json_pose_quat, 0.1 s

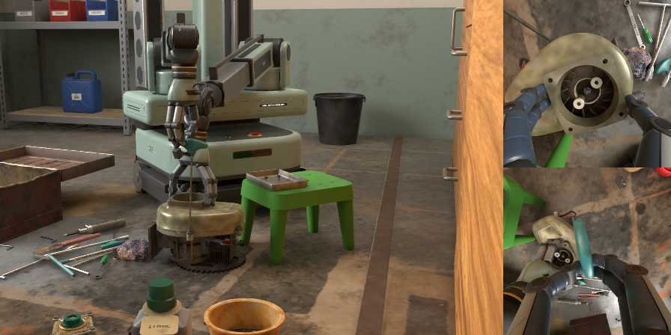R 619 -364 338, 5 -4 -100, 50 -87 6, 9, tips 0 -13 145, 12 12 144, -12 13 149. L 527 -314 167, 11 -15 -98, -88 -48 -3, 110, tips 0 63 145, 12 -65 146, -12 -62 146. Camera 1989 -900 585, -87 45 -21, 46 89 0
{"right": {"position": [0.619, -0.364, 0.338], "rotation": [0.027, 0.966, 0.257, 0.017], "gripper": 0.009, "thumb": [0.000, -0.013, 0.145], "index": [0.012, 0.012, 0.144], "middle": [-0.012, 0.013, 0.149]}, "left": {"position": [0.527, -0.314, 0.167], "rotation": [0.037, 0.855, -0.510, 0.087], "gripper": 0.110, "thumb": [0.000, 0.063, 0.145], "index": [0.012, -0.065, 0.146], "middle": [-0.012, -0.062, 0.146]}}

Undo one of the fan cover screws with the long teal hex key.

{"right": {"rotation": [0.029, 0.966, 0.257, 0.016], "gripper": 0.000, "thumb": [0.000, 0.003, 0.137], "index": [0.012, -0.007, 0.135], "middle": [-0.012, -0.003, 0.141]}, "left": {"position": [0.527, -0.314, 0.168], "rotation": [0.037, 0.855, -0.509, 0.089], "gripper": 0.107, "thumb": [0.000, 0.063, 0.146], "index": [0.012, -0.061, 0.146]}}
